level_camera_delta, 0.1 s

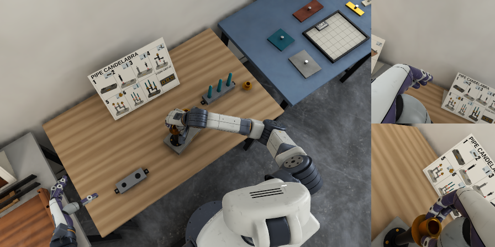R -67 1205 437, 0 100 -1, -88 1 47, 23, tips 15 27 124, 24 66 125, 6 65 125, -9 41 57, -21 41 52. L -356 904 124, 38 52 76, 90 0 -44, 96, tips 15 12 123, 21 -106 124, 4 -106 125, -13 -107 122, -28 -104 102. Base. Camera 1435, -2 93 35, 100 2 0

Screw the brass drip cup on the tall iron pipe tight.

R500499498501549500486t501505499i500497499m500497499r499500500l500500499 L499500500 B500500500
